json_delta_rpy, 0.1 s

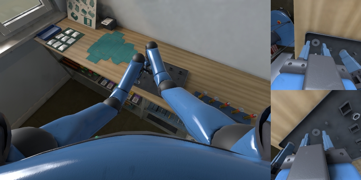R 667 -115 41, 0 0 -100, 52 -85 0, 45. L 565 -28 41, 0 0 -100, 88 -48 0, 41. Base. Camera 95 -1 756, 47 -1 -88, -2 -100 0

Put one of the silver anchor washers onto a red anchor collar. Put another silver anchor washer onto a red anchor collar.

{"right": {"position": {"x": 0.1, "y": -0.2, "z": -6.7}}, "left": {"position": {"x": 0.1, "y": -0.2, "z": -7.2}}}
